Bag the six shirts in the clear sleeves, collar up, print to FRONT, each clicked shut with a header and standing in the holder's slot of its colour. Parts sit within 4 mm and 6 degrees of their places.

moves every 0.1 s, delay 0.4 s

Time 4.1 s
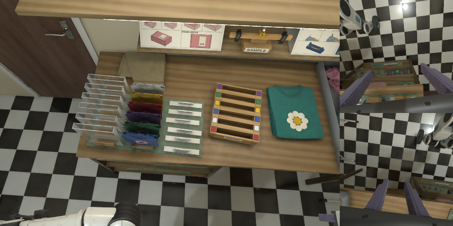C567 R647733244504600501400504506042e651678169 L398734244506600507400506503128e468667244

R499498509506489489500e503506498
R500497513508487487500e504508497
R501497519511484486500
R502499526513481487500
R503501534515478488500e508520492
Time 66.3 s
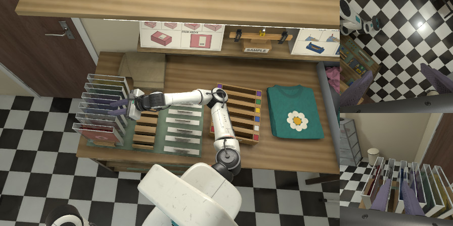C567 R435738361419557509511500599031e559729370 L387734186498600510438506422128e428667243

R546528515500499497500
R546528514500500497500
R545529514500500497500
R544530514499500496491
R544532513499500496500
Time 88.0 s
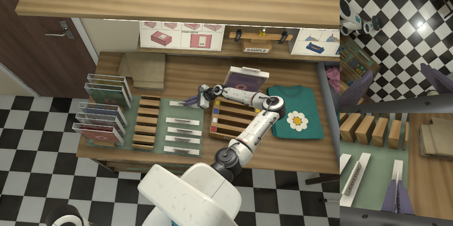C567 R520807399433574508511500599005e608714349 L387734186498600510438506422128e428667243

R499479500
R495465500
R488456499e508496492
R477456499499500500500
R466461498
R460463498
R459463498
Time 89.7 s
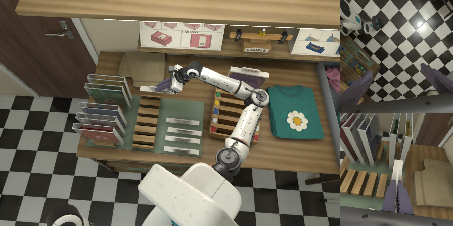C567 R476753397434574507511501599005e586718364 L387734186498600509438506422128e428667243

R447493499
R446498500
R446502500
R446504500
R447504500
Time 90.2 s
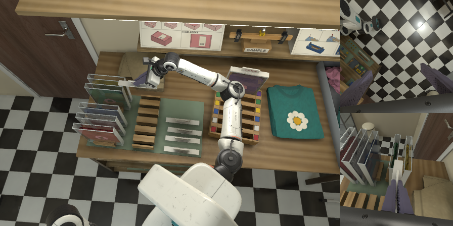C567 R450740397434575506511501599005e558716371 L387734186498600509438506422128e428667243

R450504500
R462506501
R476507502
R489504503
hold
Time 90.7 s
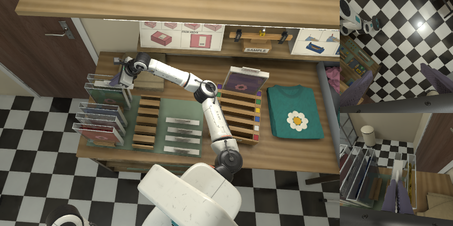C567 R417742397434575506511501599005e529714367 L387734186498600509438506422128e428667243

hold
hold
R500503500
R500505500501499500500
R500507501
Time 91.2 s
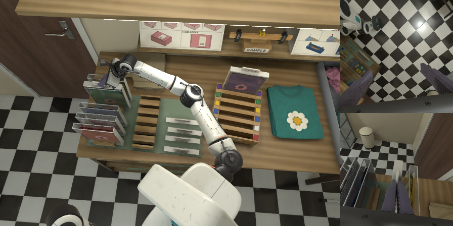C567 R411743397433574507511500599005e522714364 L387734186498600510438506422128e428667243

R500508500500500500500
R499511500
R499514500
R499517500
R498521501
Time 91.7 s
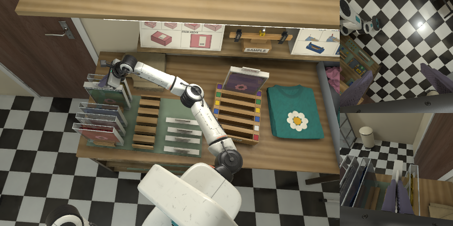C567 R411746397433574507510500599005e523715364 L387734186498600510438506422128e428667243

R498522502
hold
hold
R498525501
R498527501
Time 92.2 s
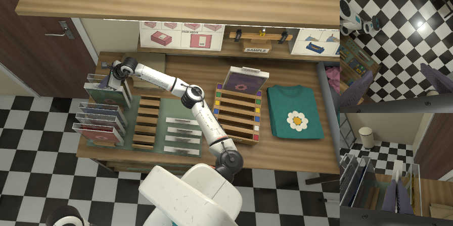C567 R410747397432573508511499599005e523716364 L387734186498599510438506422128e428667243

R498527502
R498527502
hold
hold
R498519502
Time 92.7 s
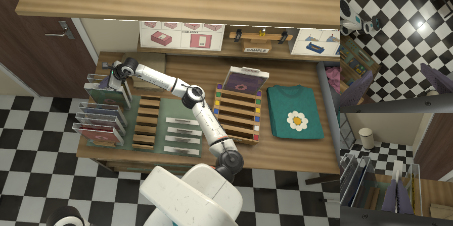C567 R410748397431572508511499599005e523717365 L387734185498599510438506422128e428667243

R498509502
R498490501499500498500
R500469500500500499500
R503453499
R509456498501500502500
R523474498
R538490497
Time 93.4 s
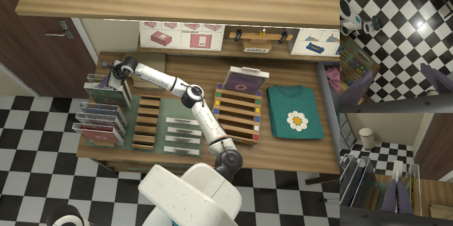C567 R410745398433574507511500599005e522713364 L386735186498600509438506422128e428667243

R548497496
R554499494
R555500493e557506508
R555500494e554504504
R555500495e554505499
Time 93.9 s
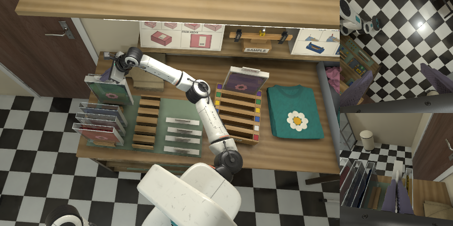C567 R425730396431572508511499599005e537710369 L387734186498600510438506422128e428667243

R556500496e554505495
R556501499499500500500e552503491
R555499502
R555499504499501500500
R556500505
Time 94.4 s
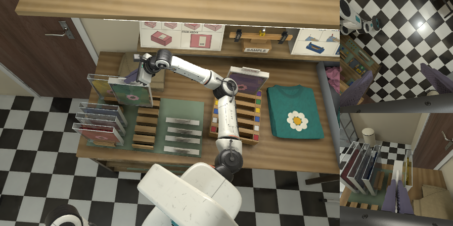C567 R456730393431572508511499599005e568714370 L387735186498600510438506422128e428667243

R556500506500501499500
R555499506
R554499506500501500500
R554499506
R555500505500501500500
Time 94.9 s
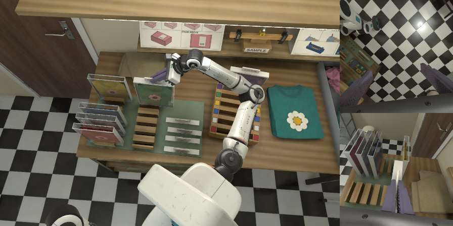C567 R486730395432572509513500599005e594714360 L387734186498600510438506422128e428667243

R555500505500502499500
R554499506
R554499506500501499500e519502477
R554499507
R555499507500501499500
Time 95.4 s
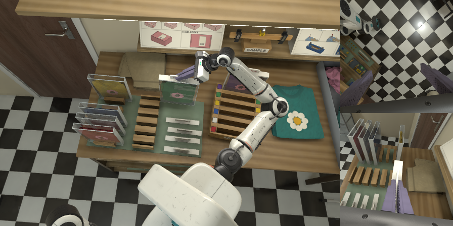C567 R517730398432572511515500599005e613712344 L387734186498600510438506422128e428667243

R555499506499502498500
R554498506
R554499507500502499500
R554499507
R554499506500501498500
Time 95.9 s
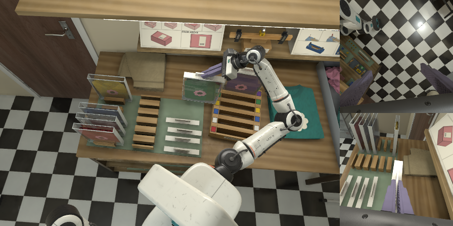C567 R544730401433573512517500599005e622713332 L387734186498600510438506422128e428667243

R554499506500501498500e500499500
R551499504500502498500e499500503
R547499502e499495502
R535500500499501498500e500487497
R522500498e501485495
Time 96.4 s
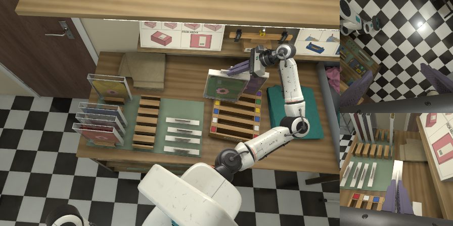C567 R578729404435575513519500598005e624712328 L387734186498600510438506422128e428667243

R510500498
hold
hold
hold
R500499500
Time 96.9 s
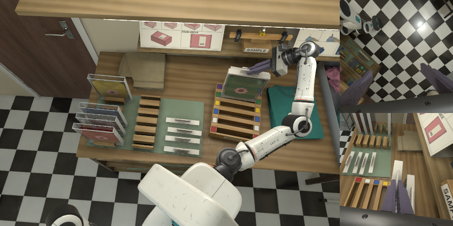C567 R594729404437576513521500598005e624708327 L387734186498600510438506422128e428667243

hold
hold
R500500500
R500501501501500500500
R499505501
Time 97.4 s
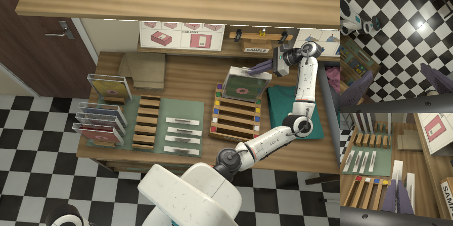C567 R594729404437576513521500598005e624708327 L387734186498600510438506422128e428666243

R497508500
R498511500
R499515500
R505519499501500503500
R511522498501500505500
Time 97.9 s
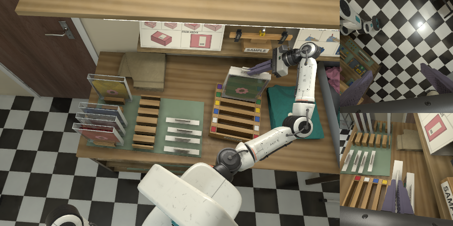C567 R594732404437576514521500598005e624708327 L387734186498600510438506422128e428666243

R510520498501500504500
R506516499501500502500
R503509499
R502502500
hold
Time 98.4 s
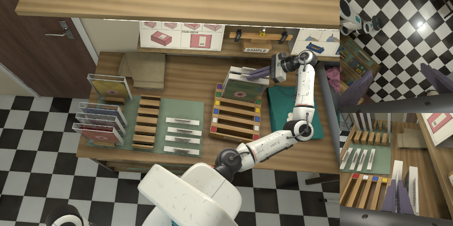C567 R597742404433573515521500598005e626712323 L387734186498600510438506422128e428667243

R501501500500500500500
R501501500
R500500500
hold
hold
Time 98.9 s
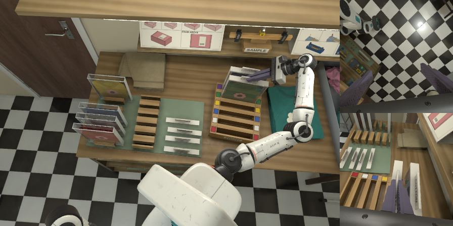C567 R598744404432572515521499598005e626713323 L387734186498600510438506422128e428666243

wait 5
R500499500500500500517
R500500500
hold
hold
hold
R497498501
R493493502
R483486502
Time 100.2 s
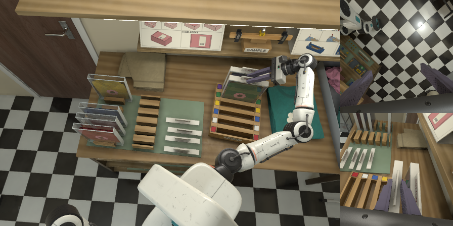C567 R598744404432572515521500598022e626713323 L387734186498600510438506422128e428666243

R471479501
R460481494500499501500
R453490485
R452497479500499502500
R452502477500498503500e505506487
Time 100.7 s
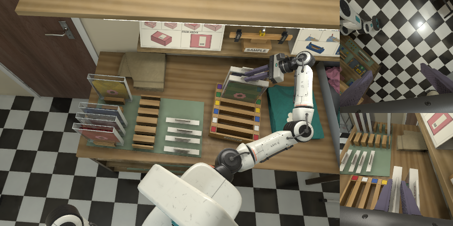C567 R590738405433572515521499598022e626712323 L387734186498600510438506422128e428667243

R452509478500498503500e504509488 Le499502499
R454517479501498502500
R458525480501498502500
R461532481500499503500
R463536483500499503500
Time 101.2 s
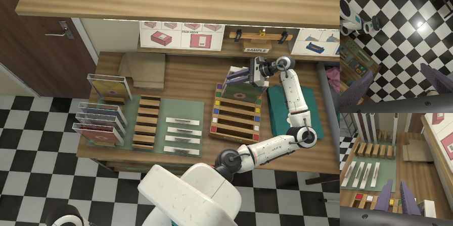C567 R563738394430571513518500598022e629714316 L387734186498600510438506422128e428667243

R465538484500498502500
R467538484500498502500e499506502 Le499500500
R469537485500498502500e498507505
R475532488
R482524492500499501500
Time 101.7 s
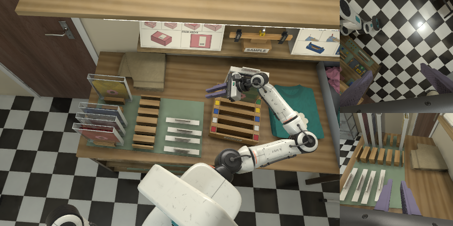C567 R540757383427568511515500599022e630716313 L387734186498600510438506422128e428667243

R486520494
R486520493501499501500
R483527492
R478537490500500501500
R477542489e490503523
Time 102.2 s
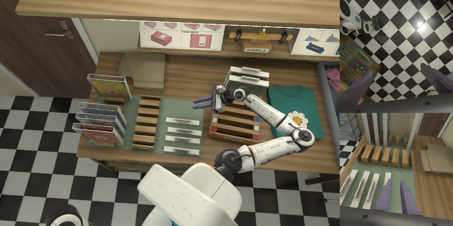C567 R528772378425566510513500599022e629717317 L387734186498600510438506422128e427667244

R479542490500499500500e488506525
R484534492e489505522
R490522496e493500515
R495512497e496500508
R499504499e498500503
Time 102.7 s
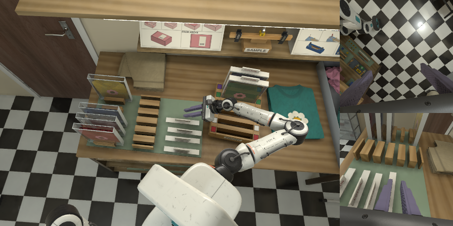C567 R517791373424565509511500599022e625719327 L387735186498600510438506422128e428667243

Re500500500
hold
hold
R500506500
R500515500500501501500
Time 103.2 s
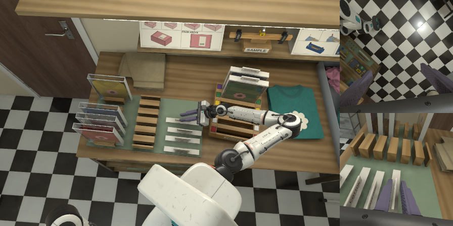C567 R514798372424565509511500599022e622719331 L387734186498600510438506422128e427667244

R500519500
R500520500
R500515500
hold
R501501500
R501500500500500500478
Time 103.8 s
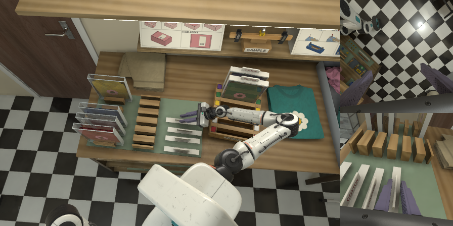C567 R514805372424564510512500599022e621722334 L387734186498600510438506422128e427667244

hold
hold
hold
hold
hold
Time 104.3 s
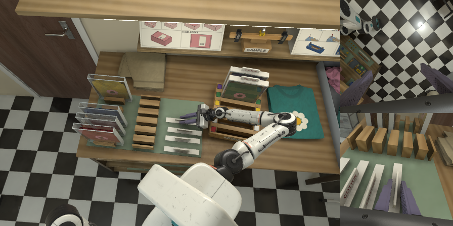C567 R514807372424564510512500599022e620722334 L387734186498600510438506422128e427667244

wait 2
R500490500
R499479500
R495466501
R489456504
R478456509499500499500
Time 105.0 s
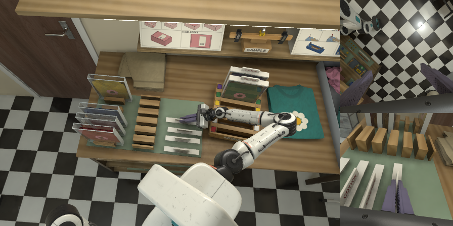C567 R514804372424564510512500599005e621722334 L387734186498600510438506422128e427667244

R468460514
R462462516
R462462517
R463462516501500501500
R463462516
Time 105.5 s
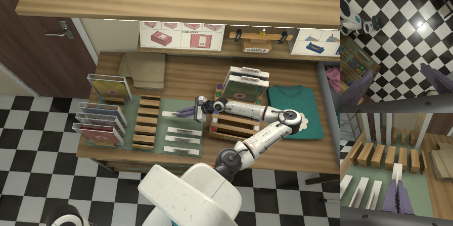C567 R505784376425565509512500599005e619715337 L387734186498600510438506422128e427667244

R463463516
R463463516
R463463516
R463464516
R460467517e461491522 Le500500500
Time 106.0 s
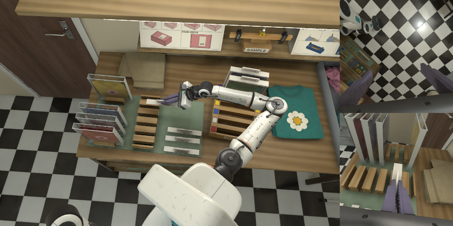C567 R484763385424565509512500599005e605715352 L387734186498600510438506422128e427667244

R458470517
R455477517
R451485518500500501500
R449493518
R449500518
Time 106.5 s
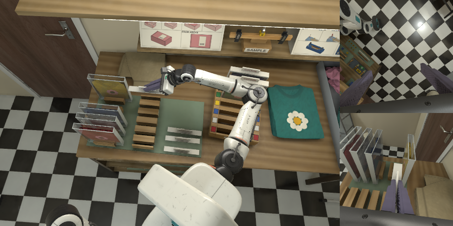C567 R460743395424565508511500599005e584712365 L387734186498600510438506422128e427667244

R449503518
R449504518501500500500
R450505517
R453505516
R463506512
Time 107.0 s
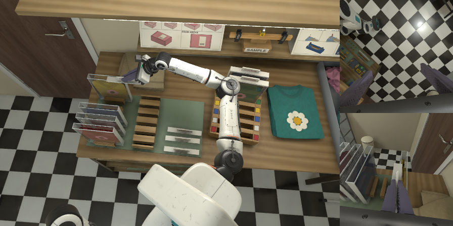C567 R432740405424565507511501599005e554710371 L387734186498600509438506422128e427667244

R476507508
R489505504
R497503502
hold
hold
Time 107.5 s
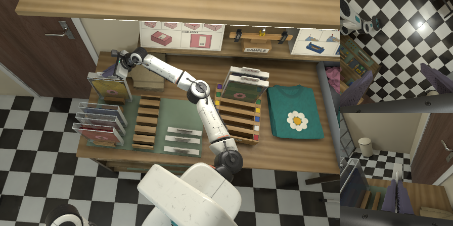C567 R412743411424565508510501599005e526710366 L386734186498600510438506422128e427667244

R500501500500500501500
R500503500
R501506501
R500509500
R499514500
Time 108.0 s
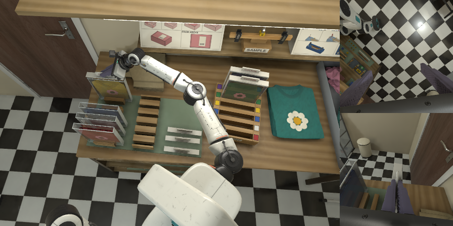C567 R411744411424564508511500599005e525711365 L387734186498600510438506422128e427667244

R498518500
R498520500500500500500
R498524501
R498525501
hold
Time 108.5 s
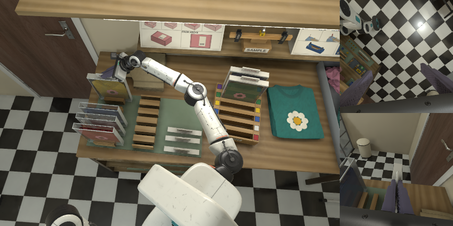C567 R411747411423563508511500599005e526713366 L387734186498600510438506422128e427667244

hold
R498518501
R498509501
R498490501
R499470500500500500500
